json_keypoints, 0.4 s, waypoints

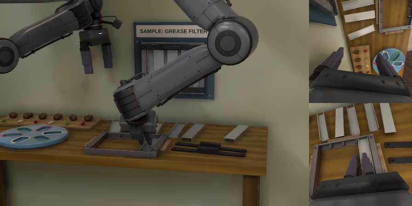R 273 -220 26, 71 0 -71, 0 -100 0, 14. L 463 -22 200, -1 -11 -99, -95 31 -3, 94. Camera -1105 -565 460, 95 22 -23, 22 -98 -2
{"right": {"points": [188.3, -219.2, 111.0, 273.1, -202.5, 26.0, 273.0, -236.9, 26.1]}, "left": {"points": [463.8, -8.8, 319.0, 408.9, -3.9, 198.1, 517.1, -39.6, 201.3]}}

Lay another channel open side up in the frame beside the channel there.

{"right": {"points": [187.2, -219.0, 116.9, 272.0, -202.2, 31.9, 271.9, -236.7, 32.0]}}
